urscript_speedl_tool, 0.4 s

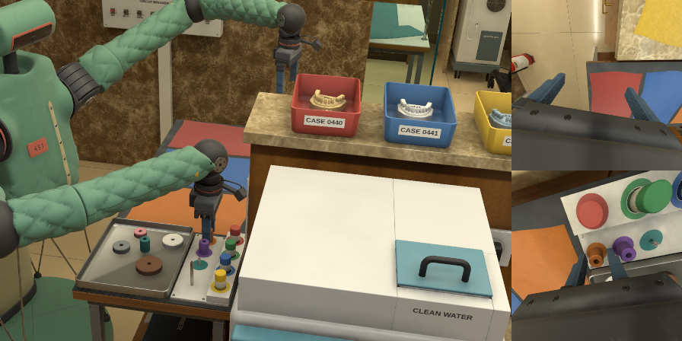R -76 964 1400, 0 100 0, -16 0 -99, 36. L 131 815 2022, 0 100 0, -39 0 -92, 110. Base. Camera 998, 2 49 87, 100 -4 0

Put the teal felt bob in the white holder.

speedl(in_tool([-0.002, -0.001, -0.005, 0.00, 0.00, 0.00]), a=5) # right
rq_move(171) # right
speedl(in_tool([0.000, 0.000, 0.000, 0.00, 0.00, 0.00]), a=5) # left
rq_move(0) # left
set_base([0.000, 0.000, 0.000])
